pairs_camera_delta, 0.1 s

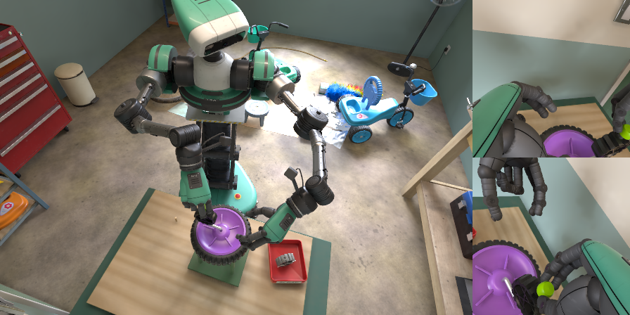R -94 142 738, -3 63 77, 26 75 -60, 15, tips 16 31 124, 24 61 126, 6 60 125, -10 44 56, -22 42 51. L 27 190 704, -75 20 62, 31 -73 61, 59, tips 15 -10 124, 24 -84 125, 7 -84 126, -10 -40 66, -21 -39 59. Base. Camera 1018, 3 -63 -78

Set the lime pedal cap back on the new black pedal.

R: position x=+0 y=+4 z=+5 grip=-14 thumb thumb_x=+0 thumb_y=+8 thumb_z=-2 index index_x=-1 index_y=-6 index_z=-2 middle middle_x=+0 middle_y=-3 middle_z=-1 ring ring_x=+0 ring_y=+0 ring_z=+0 little little_x=+0 little_y=+0 little_z=+0 | L: position x=+0 y=+0 z=+0 rotation rx=+0.0 ry=+0.0 rz=-0.1 grip=+1 thumb thumb_x=+0 thumb_y=+0 thumb_z=+0 index index_x=+0 index_y=+0 index_z=+0 middle middle_x=+0 middle_y=+0 middle_z=+0 ring ring_x=+0 ring_y=+0 ring_z=+0 little little_x=+0 little_y=-1 little_z=-1 | base forward=+0 left=+0 turn_left=+0.0
